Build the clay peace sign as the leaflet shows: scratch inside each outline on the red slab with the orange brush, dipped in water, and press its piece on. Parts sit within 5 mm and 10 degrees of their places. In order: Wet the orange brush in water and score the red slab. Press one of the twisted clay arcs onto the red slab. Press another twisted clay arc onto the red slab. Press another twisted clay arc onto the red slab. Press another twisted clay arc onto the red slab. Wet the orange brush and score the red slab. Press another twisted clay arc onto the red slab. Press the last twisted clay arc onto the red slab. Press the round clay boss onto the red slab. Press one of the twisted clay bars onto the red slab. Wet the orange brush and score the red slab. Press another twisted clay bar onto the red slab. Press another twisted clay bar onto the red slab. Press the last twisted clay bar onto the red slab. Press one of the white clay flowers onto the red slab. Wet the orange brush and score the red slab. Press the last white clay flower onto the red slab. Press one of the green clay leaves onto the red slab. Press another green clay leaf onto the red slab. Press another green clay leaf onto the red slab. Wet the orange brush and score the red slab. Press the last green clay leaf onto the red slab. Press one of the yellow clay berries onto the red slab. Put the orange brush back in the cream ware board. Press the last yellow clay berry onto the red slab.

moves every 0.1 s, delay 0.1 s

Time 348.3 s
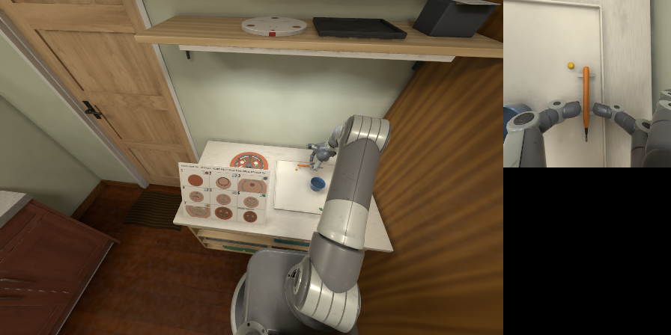C551 R591696418475595519529488595018t500478658i530623658m500519660r470622659e570571335

R498496479498531498500
R499500477498533497500r500503497
R500501476498534497500r500504496
R498501476498535498500
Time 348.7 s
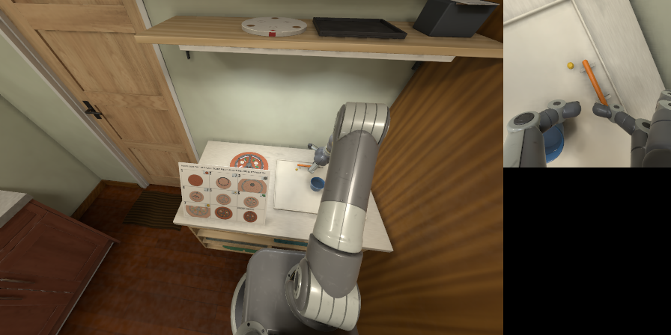C551 R591695408490596526571488569018t500478658i530623658m500519660r470621660e559560331

R498501477498535498500
R499501477497534498500
R499502477496534498500
R498502478496534499500
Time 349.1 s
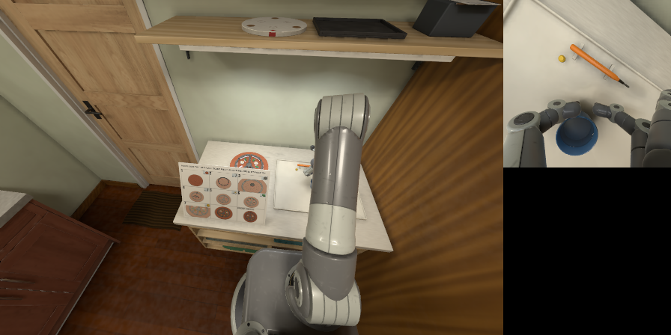C551 R591696398506597523597489523018t500478658i530623658m500519660r470621660e543556330

R498501479497534499500
R499501478497534499500
R499502478496534500500
R500502478496535500500
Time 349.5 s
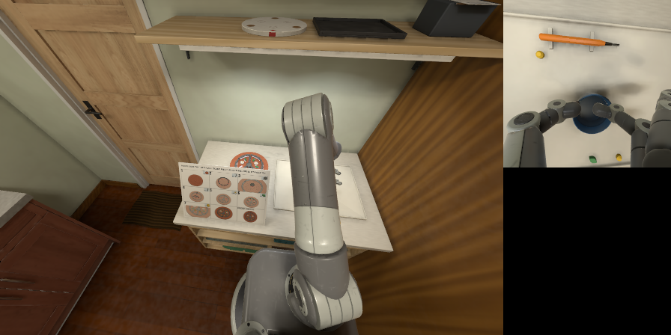C551 R590696388515598514595489471018t500478658i530623658m500519660r470621660e526559332

R500502478496535501500
R500502478497534501500
R500502478497534501500
R500502478497534502500e480521507
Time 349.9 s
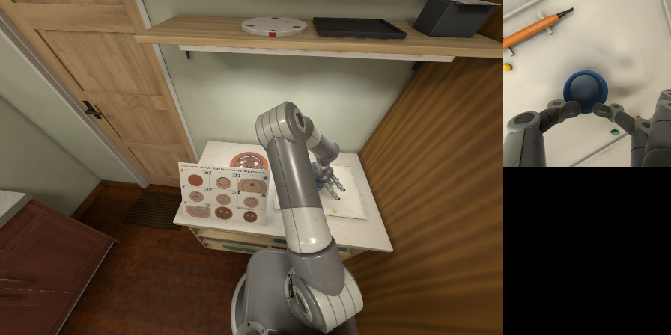C551 R590696378517599501567489427018t500478658i530623658m500519660r470621660e514567334

R501502478497534502500
R501502477498534503500
R501501477499534503500
R501501477499534503500
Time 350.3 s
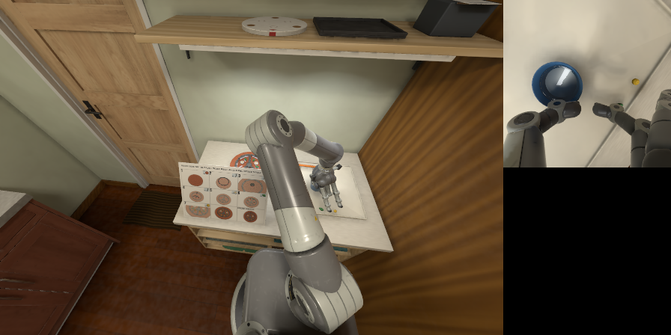C551 R591697367511599491521489403018t500478658i530623658m500519660r470621660e510573336

R501501478499534503500
R502502477499534503500
R502502476500535503500
R502501476501534503500
